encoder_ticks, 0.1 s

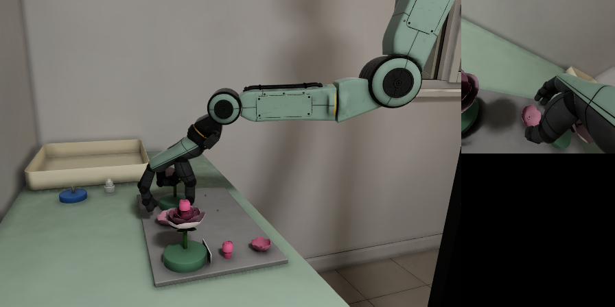R joints 3 9 77 -3 -49 6, 645 -21 61, 0 0 -100, 99 -13 0, 64, tips 19 15 149, 31 98 150, 8 98 150, -14 48 80. Torso joints 811. Camera 511 713 387, -1 -96 -26, -100 0 2
2085,2156,2920,2013,1488,2111,64,19,15,149,31,98,150,8,98,150,-14,48,80,811

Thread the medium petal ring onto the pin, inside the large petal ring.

2085,2161,2886,2011,1518,2113,65,19,14,149,31,98,150,8,98,150,-14,48,80,811
